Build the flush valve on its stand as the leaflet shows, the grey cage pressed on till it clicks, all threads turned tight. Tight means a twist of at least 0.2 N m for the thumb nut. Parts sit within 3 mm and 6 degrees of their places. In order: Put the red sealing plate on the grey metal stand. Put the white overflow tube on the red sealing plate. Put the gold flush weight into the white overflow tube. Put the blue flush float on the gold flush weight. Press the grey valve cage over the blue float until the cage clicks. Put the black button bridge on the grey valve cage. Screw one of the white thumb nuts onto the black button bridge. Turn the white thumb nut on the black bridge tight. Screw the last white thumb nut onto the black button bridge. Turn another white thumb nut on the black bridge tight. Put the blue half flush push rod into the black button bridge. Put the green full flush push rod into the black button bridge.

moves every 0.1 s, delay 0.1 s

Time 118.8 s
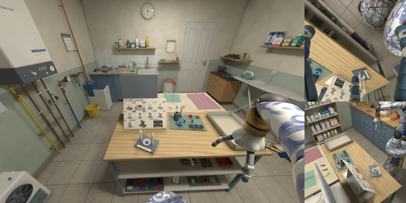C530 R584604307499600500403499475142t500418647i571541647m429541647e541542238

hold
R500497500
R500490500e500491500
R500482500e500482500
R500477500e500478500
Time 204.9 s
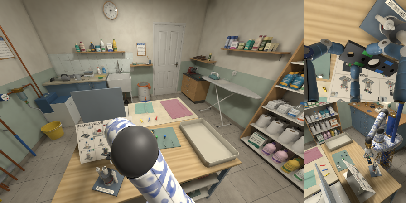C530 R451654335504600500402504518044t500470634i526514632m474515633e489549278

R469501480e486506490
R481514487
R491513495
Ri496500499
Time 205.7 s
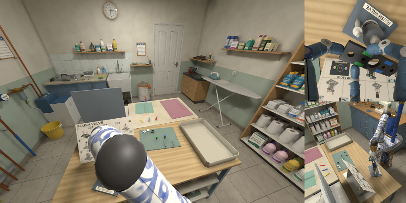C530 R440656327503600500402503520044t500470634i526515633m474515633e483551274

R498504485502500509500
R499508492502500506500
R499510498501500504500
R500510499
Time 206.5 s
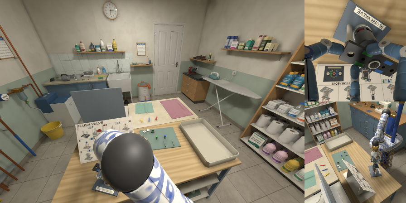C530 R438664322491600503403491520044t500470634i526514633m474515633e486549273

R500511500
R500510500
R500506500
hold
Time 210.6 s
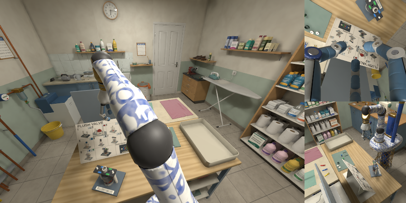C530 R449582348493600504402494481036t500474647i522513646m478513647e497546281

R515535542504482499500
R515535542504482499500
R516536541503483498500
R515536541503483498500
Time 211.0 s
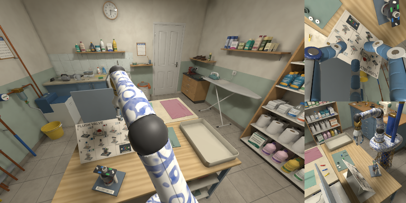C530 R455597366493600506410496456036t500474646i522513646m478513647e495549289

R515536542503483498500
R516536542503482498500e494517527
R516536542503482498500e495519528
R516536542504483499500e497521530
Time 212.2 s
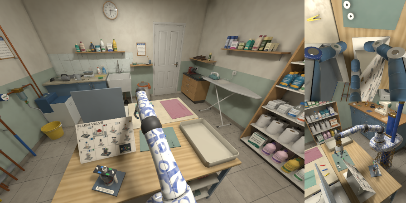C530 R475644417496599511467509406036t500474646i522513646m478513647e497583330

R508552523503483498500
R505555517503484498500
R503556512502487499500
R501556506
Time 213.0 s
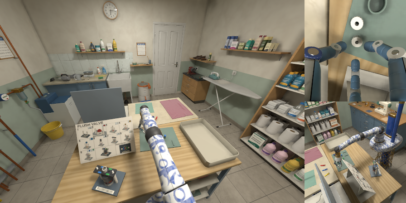C530 R479687427496599513494512401036t500474646i523513646m478513647e500610340

R500504500
hold
hold
R499506501
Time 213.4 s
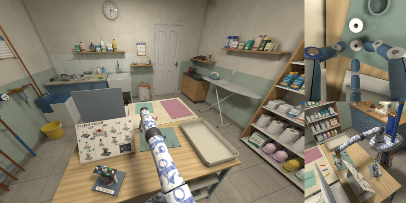C530 R479690427496599513494513401036t500474646i523513646m478513647e500612341

R499513501
R500516500
R500515500
R500508500
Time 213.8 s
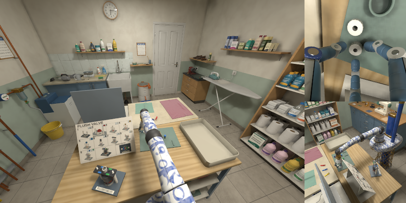C530 R479695427496599513494513401036t500474646i523513646m478513647e500616341

R500503500
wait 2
R500500500t500501500i499499500m501499500
R500501500t500504499i495497498m505496498
Rt500508497i491494496m510494496
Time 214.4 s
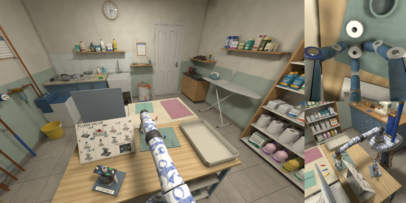C530 R479696427496599513494513401036t500474646i522513646m478513647e500617341

Rt500511496i487492494m513492494
Rm511494495
Rt500507498i491495497
hold
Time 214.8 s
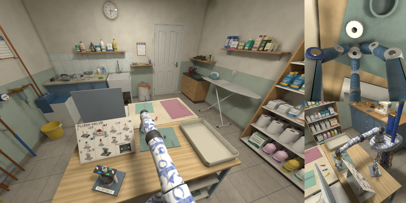C530 R479697427496599513494513401021t500480645i516509644m485509644e500617341

hold
Rt500507497
hold
R500497499
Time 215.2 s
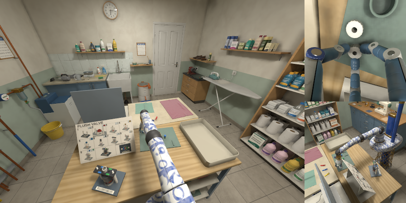C530 R479697427496599513494513401021t500480645i516509644m485509644e500617341

R500485498
R500471494
R500464481e486442482
R500464466500502499500e482429473
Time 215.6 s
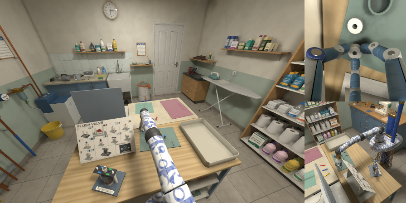C530 R479691426496599513494513401021t500480645i516509645m485509644e499610340

R500468455e492429468
R500473450500502499500e504435468
R499475448e510443468
R497476448499501499500e507452466
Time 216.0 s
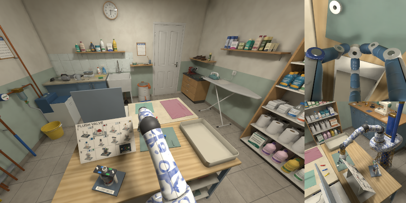C530 R479677409497599515491515401021t500480645i516509645m485509644e496580327

R493477449499502498500i491495495m507495497
R489478450
R483479451499502499500
R479481453
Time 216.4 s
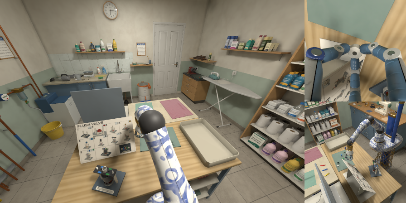C530 R476667387498599516489515402021t500480645i515509644m484508644e497561311

R472483455499502499500
R468485457499502499500
R463487459499502499500i493495496m509496496
R461488462499502499500
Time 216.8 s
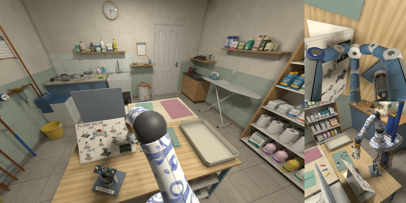C530 R465659367499599516486515402021t500480645i515509644m484508644e496552296

R458489464499502499500e485498479
R457491466499502499500
R456491466
R456491466500502500500
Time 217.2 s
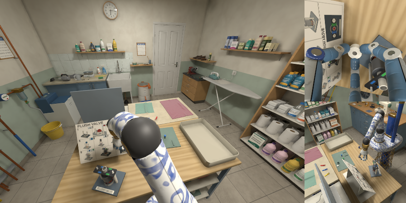C530 R448655352501599515483515403021t500480645i515509644m485508644e490550287

R456491466500502500500
R456492466500502500500
R457494467500502500500e480509486
R460499469
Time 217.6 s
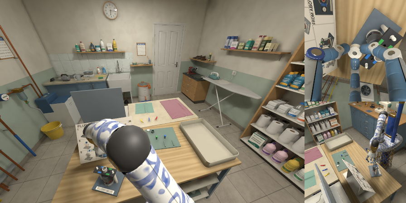C530 R428651337502599515481516403021t500480645i515509644m485508644e484552281

R470512477500501500500
R483523487
R493518495
hold
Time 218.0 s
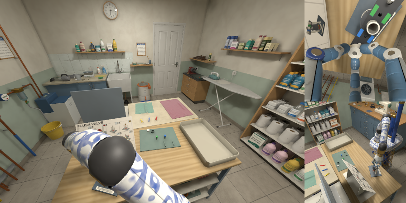C530 R416655327503599516479516404021t500480645i515509644m485508644e476557278

hold
hold
R501503498500500501500
R501506497500500502500
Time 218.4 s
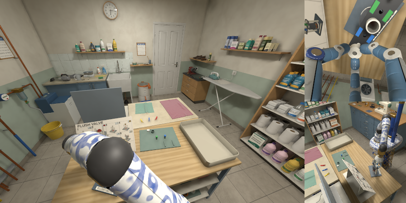C530 R415657327503599516479516403021t500480645i515509644m485508644e475558278

R501509498500500502500
R500511500
R500511500
R500509499
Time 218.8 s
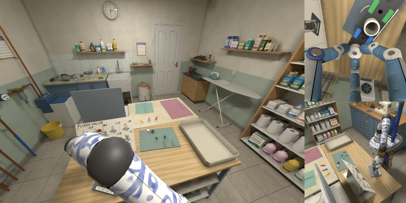C530 R415661326501599516479515404021t500480645i515509644m485508644e475558278

hold
R500501500
hold
hold
R500501500500525500500
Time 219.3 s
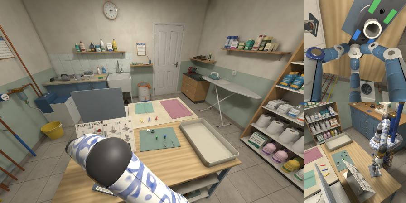C530 R415663326501599516479515404021t500480645i515509644m485508644e474559279

R499501500500549500500e482513489
R499501501500560500500
R499501501500561500500
R500501501500560500500
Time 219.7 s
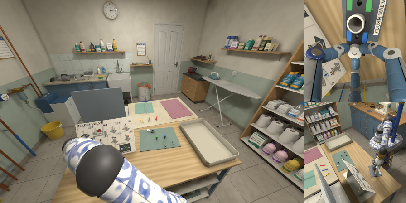C530 R415663327509599513429516431021t500480645i516508644m485509644e468563276

R500501502500561500500e484518500
R501501502499560500500m507494497
R501501502499560500500
R502502502500560500500
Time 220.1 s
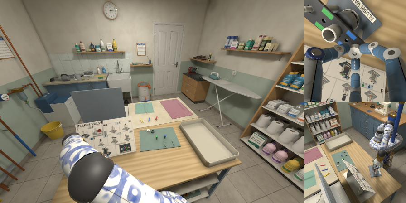C530 R415663327516599502402515511021t500480645i515508644m485509644e462570276

R502502501500560500500e494508501
R502501501499560500500
R503502500499560500500
R503502500499561500500e499499495
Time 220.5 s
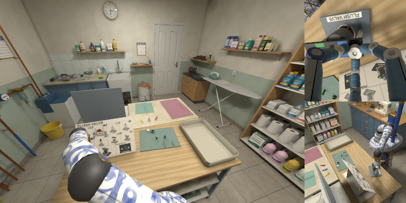C530 R415663327511599489447515583021t500481645i516508644m485509645e460573277

R503502500500556500500t500505498i494497497m505494497
R502502499500535500500t500502499i497499499m502498499
Rt500499500i500501500m499500500
hold
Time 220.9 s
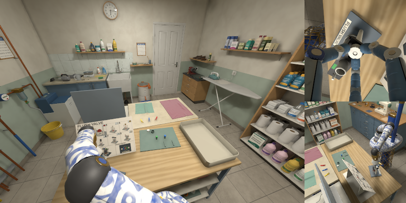C530 R415663327500599485517515597021t500481645i517509644m485510644e459572275

R501501500i499500500
hold
hold
R500500499504488501500t500501500
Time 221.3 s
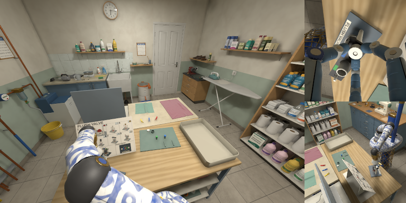C530 R415663327500599484519515597024t500479645i518510645m484510645e460572275

R500499499508475502500i498499499
R499498499510471502500i498498499
R499498499510469502500i498497499
R500497499507457502500e508490494
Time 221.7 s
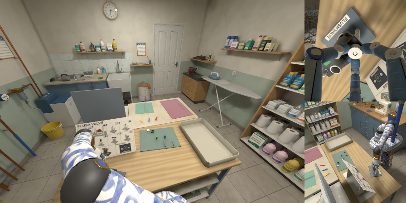C530 R415663327501600496485504599024t500480645i517510644m484510645e461570272

R500496499502447502500i498497499
R500496500500442501500i497498499m502500500
R501496500500440500500
R501497500500439500500m502500500e508494510
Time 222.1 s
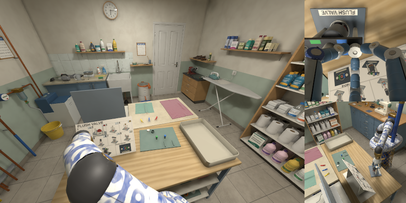C530 R415662327500600500419500559023t500480645i517509644m483510645e465565273

R500498500500440500500i498498499m503500499
R500500500500441500500m501500500
R501501500500441500500
R500502500500441500500
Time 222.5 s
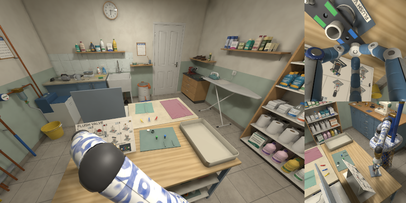C530 R415661327500600500403500474021t500480645i515508644m484510645e469562278

R500503500500440500500t500499502i505502503m497501502
R501503500500440500500t500501502i505503503e506498510
R501502500500445500500t500499500i501501501m501499499
R500501499500465500500t500506497i492496497m509495496
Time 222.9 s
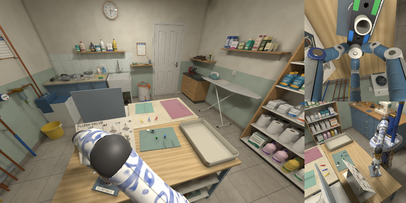C530 R415663327501600500459500409026t500480647i519511646m482510647e472561283

R500500500500492500500t500507497i490494496m511494495
R500500500500523500500i491495497m511494496
R500500500500547500500i493496497m510495496
R500500500500558500500i492496496m510494495
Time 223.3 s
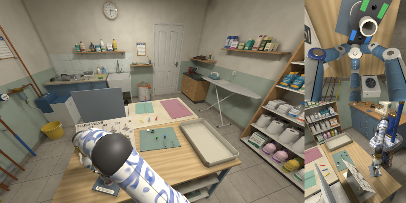C530 R415663327501600500455500411021t500481646i516509645m484509646e473561284

R501500500500560500500t500507497i490496496m511493495e491503485
R501500500500561500500t500509497i489495495m513492494
R500500500500560500500t500509496i488495494m513491493
R500500500500559500500
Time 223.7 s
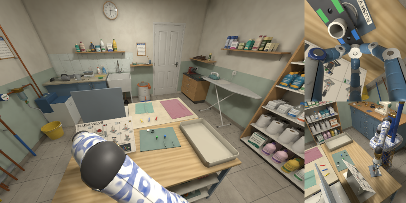C530 R415663327500600500402500479020t500482646i516509645m484509646e470562279

R500501500500559500500e490507486
R500501500500560500500
R500500500500560500500
R500501501500559500500e490509487
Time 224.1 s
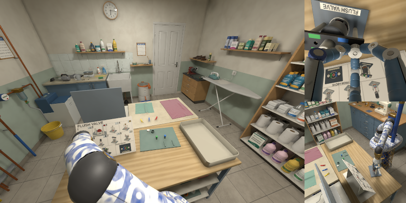C530 R415663327500600500422500563020t500482646i516509645m484509646e466565273

R500501501500559499500
R500501500500559499500
R500501501500556500500t500506497i491497496m510494495e491509488
R501500500500536500500t500502499i497499499m504498499
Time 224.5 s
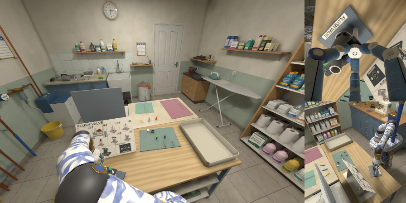C530 R415663327501600500499500600020t500482646i516508645m484508646e462568268

R500500500500509500500t500499500i501500500m500501500
R500499500500477500500i501501500m499501500
R500498500500453500500t500498500i501501500m498501500
R501497500500442501500i502501500e509490511
